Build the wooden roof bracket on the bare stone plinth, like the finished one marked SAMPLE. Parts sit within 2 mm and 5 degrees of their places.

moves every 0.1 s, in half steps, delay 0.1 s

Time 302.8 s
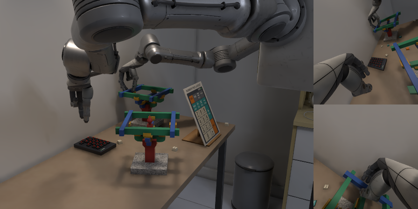C517 R468588585501600502411500546028t515528634i526571635m507572635r489545564e577554587 L445582472500600500535500406025t515470634i525429635m507429635r489457571e484501370

hold
R507482502500498500500r501498504
R509452505498498501500r500499502e498476517
R523438525495496504500
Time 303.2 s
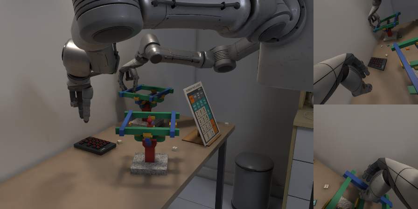C517 R468587585501600502411500546034t515526634i526575635m507575635r490544570e577554587 L445582472500600500535500406025t515470634i525429635m507429635r489457571e484501370

R544448557491494505500
R560470582485492504500
R566486593482490507500
R566496596482490507500
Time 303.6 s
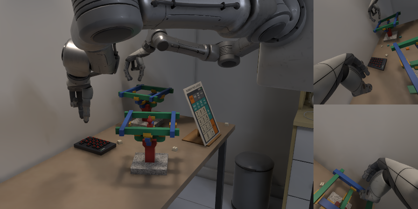C517 R477576598497600495409500541034t515526634i526575635m507575635r489543571e590550599 L445582472500600500535500406025t515470634i525429635m507429635r489457571e484501370

R566498596484490506500
R559516584485492507500
R546550565485492507500
R530582543485492504500
